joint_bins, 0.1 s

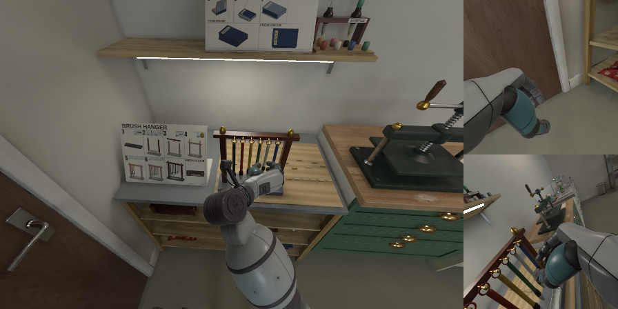R joints 14 4 -37 130 114 100 -58, 545 -129 1072, 89 -10 -45, -9 -100 5, 16, tips 22 40 153, 30 76 154, 6 76 154. L joints -6 24 -43 67 -42 -61 155, 215 324 365, 25 1 -97, -25 -97 -7, 40, tips 21 -27 153, 30 -88 154, 6 -88 155. Torso joints 553. Base. Camera 132 -2 1537, 72 -2 -70, -3 -100 0

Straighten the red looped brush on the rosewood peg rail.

137 123 132 129 136 141 108 35 128 128 128 128 128 128 128 128 128 128 128 128 128 128 128 128 86 128 128 128 128 128 128 128 128 128 128 128 128 128
